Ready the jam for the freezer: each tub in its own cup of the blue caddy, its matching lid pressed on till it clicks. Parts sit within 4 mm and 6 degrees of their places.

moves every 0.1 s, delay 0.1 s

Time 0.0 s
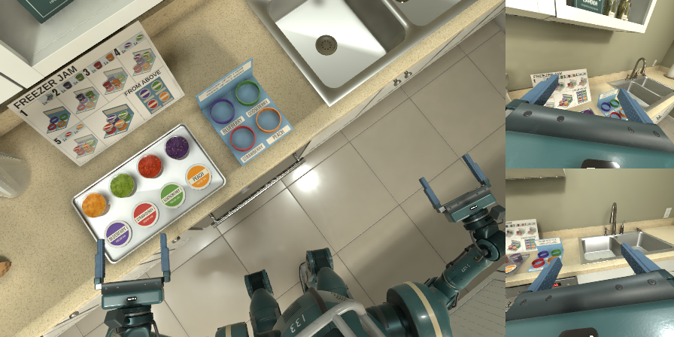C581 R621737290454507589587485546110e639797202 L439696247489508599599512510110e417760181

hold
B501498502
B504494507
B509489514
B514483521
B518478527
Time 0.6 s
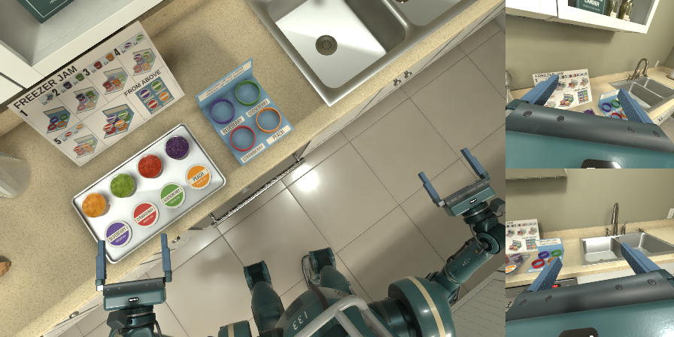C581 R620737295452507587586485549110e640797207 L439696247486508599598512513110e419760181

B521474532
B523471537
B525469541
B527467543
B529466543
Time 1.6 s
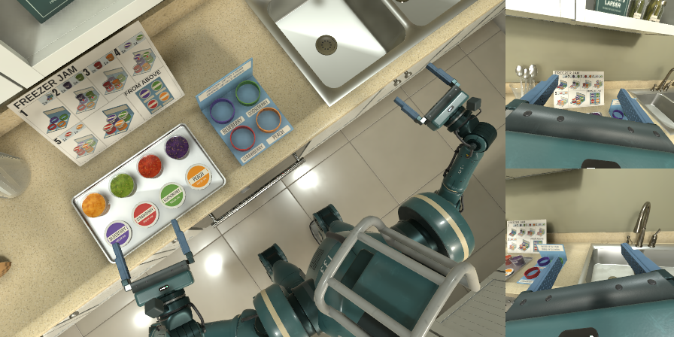C581 R604737349428507569568485572110e649797269 L445695249458508590590512541110e444760180

B517479527
B513484521
B508489514
B504494507
hold
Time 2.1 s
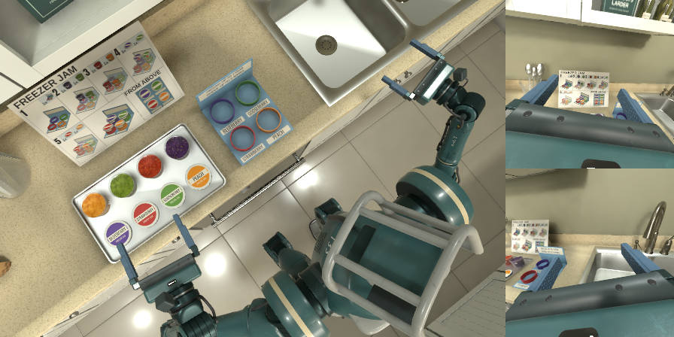C581 R596737363422507563561485578110e647797289 L446696250450508586587512549110e452760181

hold
hold
hold
L499502501500500500480
L494511504498499498500
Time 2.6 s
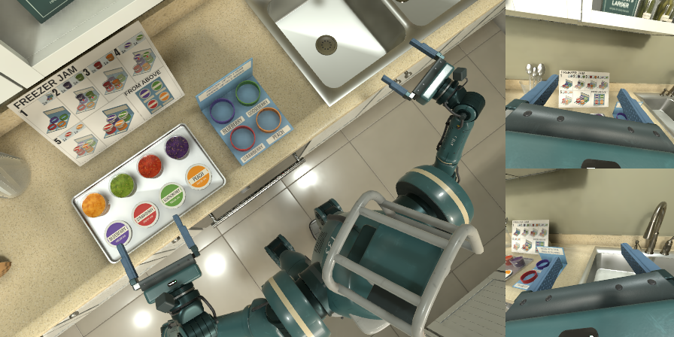C581 R596737363422507563561485577110e647797289 L446696250450508586587512549110e453760181

L488522508496499496500
L482533513494499495500
L478541516493498494500
L477544516493497493500
L476544516493497493500
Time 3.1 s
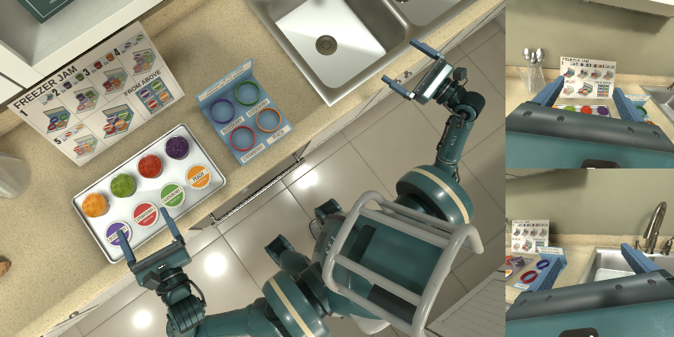C581 R596737363422507563561485578110e647797290 L437712256449520584586510550090e457769182

L476544516493498493500
L477545516492498493500
L477544516492497493500
L477544516493497493500
L477544515493498493500
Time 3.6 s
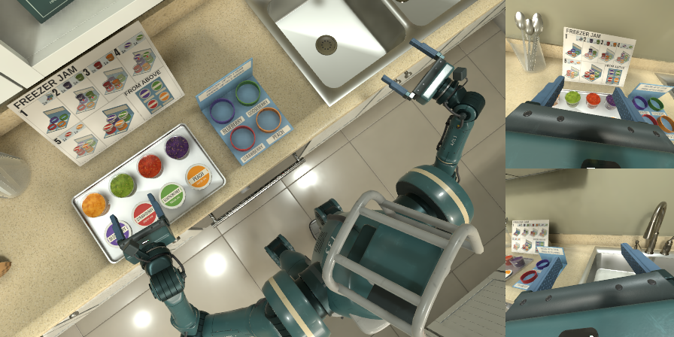C581 R596737363422507563561485578110e647797290 L424737265449539577585505553090e463777182

L477544515493498494500e503506506
L477543516493497494500e502505509
L477543516493497493500e500503511
L477543515493498493500e498502512
L477543515493498493500e497501514
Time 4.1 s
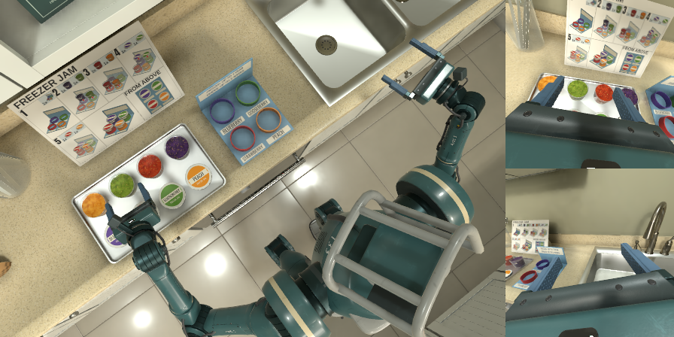C581 R596737363422507563561485577110e647797290 L411762273452555568583502556090e464780185

L478542515493497493500e497500517
L480538514493497494500e497500518
L485529511495498496500
L490518507497499497500
L495508503
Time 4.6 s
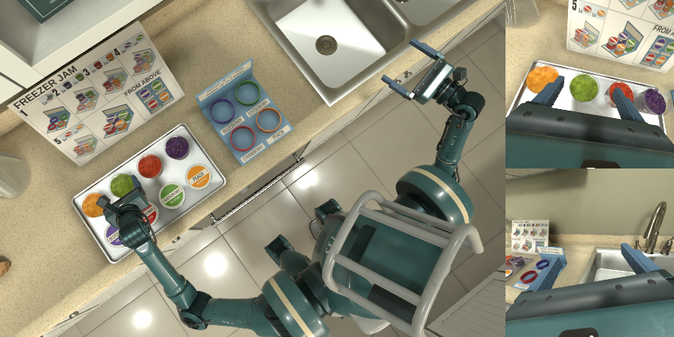C581 R596737363422507563561485578110e647797290 L401783280456568559580500559090e463780193

hold
L499500500
hold
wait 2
L498509502
L495518504499499500500
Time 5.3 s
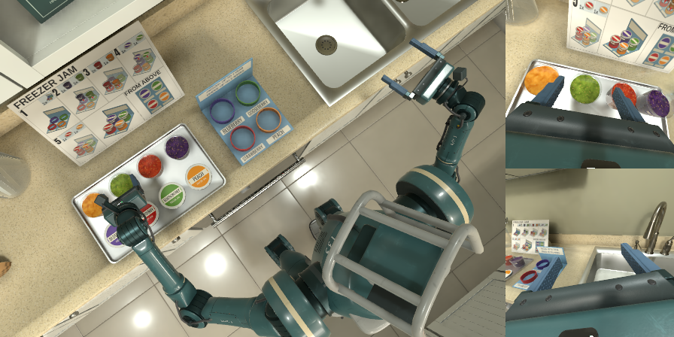C581 R596737363422507563561485578110e647797290 L400784281457569558580500559090e462780195

L494523506
L494523506499500501500
L494523506
L495521507
L496517506
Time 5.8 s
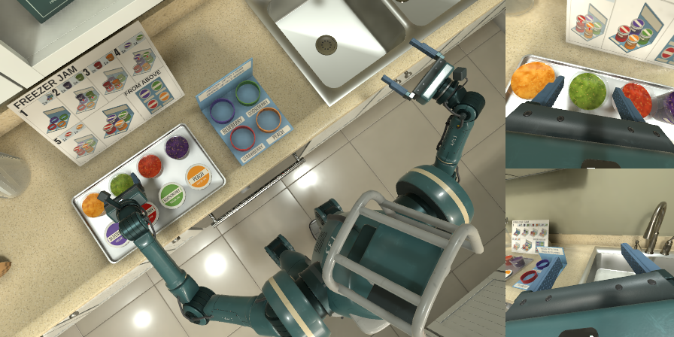C581 R596737363422507563561485578110e647797290 L397796283456569557580501560090e464783197

L497513504
L498507502
hold
L500500500
L501500500500500500480
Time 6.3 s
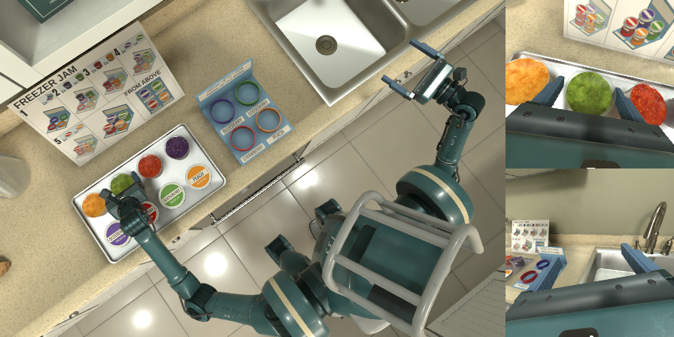C581 R596737363422507563561485578110e647797290 L396801285456569557580502560090e465784198

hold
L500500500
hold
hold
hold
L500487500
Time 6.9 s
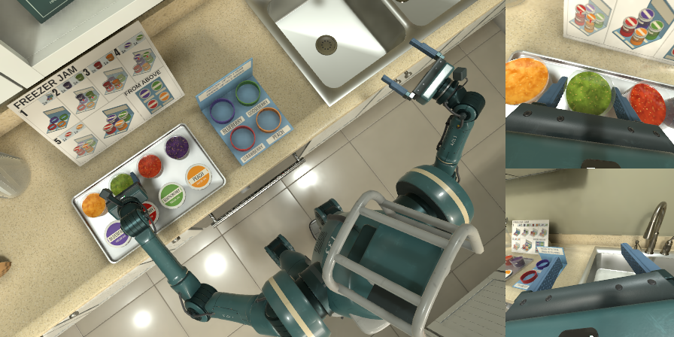C581 R596737363422507563561485578110e647797290 L396801285456569557580501560080e465784198

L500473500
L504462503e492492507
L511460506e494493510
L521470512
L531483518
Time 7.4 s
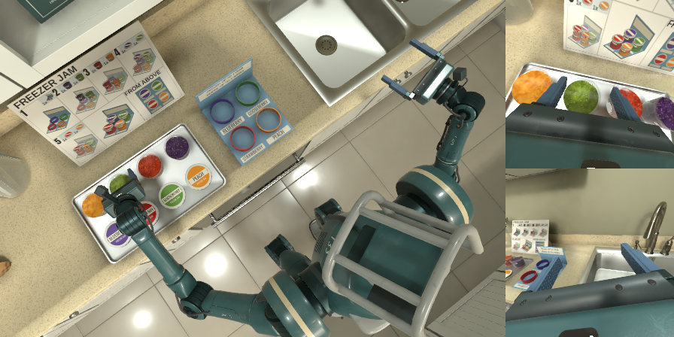C581 R596737363422507563561485577110e647797290 L398787287456569557580501560081e462780201

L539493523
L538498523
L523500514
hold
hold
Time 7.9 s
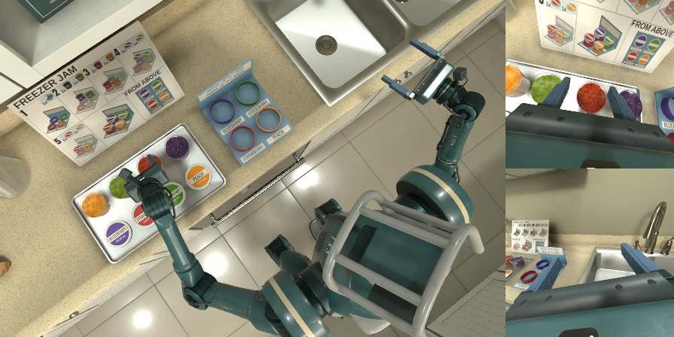C581 R596737363422507563561485577110e647797289 L415782297456569557580502560070e464782207

L496501496500504500520
L493502492500508500500
L489504488500512500500
L487504486500515500500
L486504485500517500500
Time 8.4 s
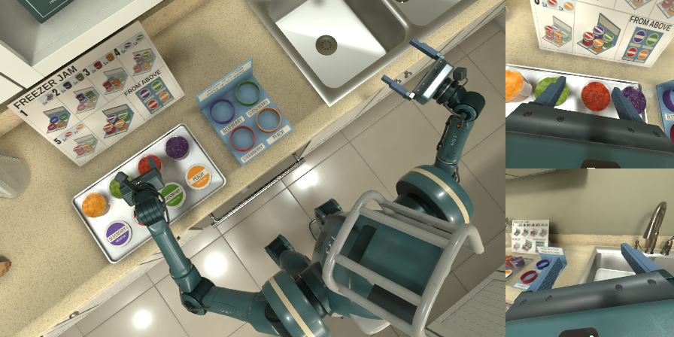C581 R596737363422507563561485578110e647797289 L412783294463569562586502551090e463781202

L486504484500517500500
L486504483500516500500
L486504483500516500500
L486503484500516500500
L488503485500515500500
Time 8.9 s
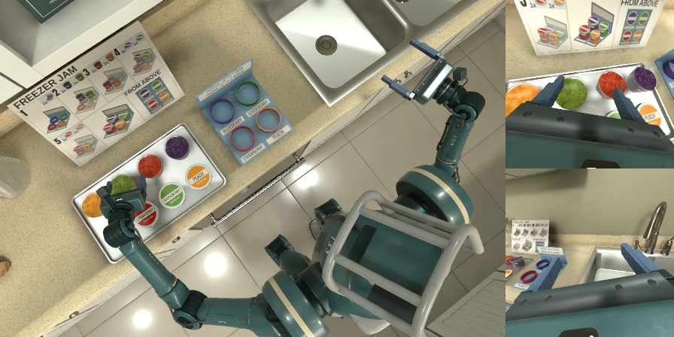C581 R596737363422507563561485578110e647797289 L404786285484570570598501521090e459775195

L492502489500511500500
L495501493500507500500
L497501497
L498501499499501500500
hold
